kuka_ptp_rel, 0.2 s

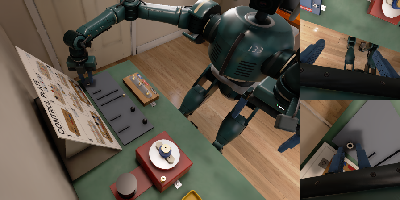R joints 96 55 -100 68 -85 87 -39, 537 -426 40, -1 0 -100, -78 63 1, 27. L joints 149 42 -123 97 -48 97 -135, 403 223 295, 0 0 -100, 0 -100 0, 110. Torso joints 254. Base. Camera 762 209 678, -45 -44 -78, -74 67 5

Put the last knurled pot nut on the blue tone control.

R: PTP_REL {A1 -0.26, A2 0.12, A3 -0.04, A4 0.22, A5 -0.17, A6 -0.53, A7 -0.01}
L: PTP_REL {A1 -0.03, A2 -0.06, A3 0.00, A4 -0.06, A5 0.01, A6 0.00, A7 -0.01}
